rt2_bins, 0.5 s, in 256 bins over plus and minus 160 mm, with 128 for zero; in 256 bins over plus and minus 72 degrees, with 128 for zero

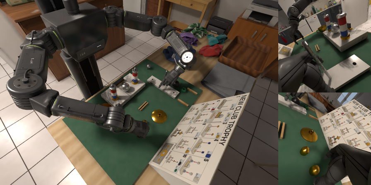R 645 -140 61, 0 0 -100, 71 71 0, 34, tips 13 7 105, 13 71 106, 5 37 62, -8 33 55, -18 33 50. L 545 203 55, -29 -1 -96, -1 100 0, 60, tips 13 10 103, 13 -88 104, 5 -36 64, -9 -33 56, -18 -32 50. Base. Camera 777 -321 657, -39 47 -79, 74 67 3

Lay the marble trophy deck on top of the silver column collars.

0 128 128 128 128 128 128 147 128 128 128 128 128 128 128 128 128 128 128 128 128 128 128 128 127 117 128 128 128 117 128 119 129 127 138 129 128 128 128 128 128 128 128 128 128 128 128 128
